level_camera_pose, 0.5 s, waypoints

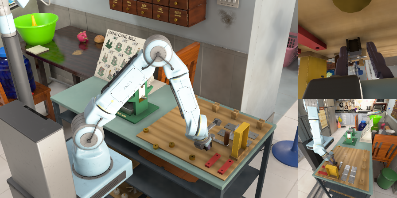R 222 920 1120, 33 87 38, -76 0 65, 34. Base. Camera 955, -1 52 86, 100 3 0
R556730530533587538424500565034 B500500500

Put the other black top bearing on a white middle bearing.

R556730530533587538424500565000
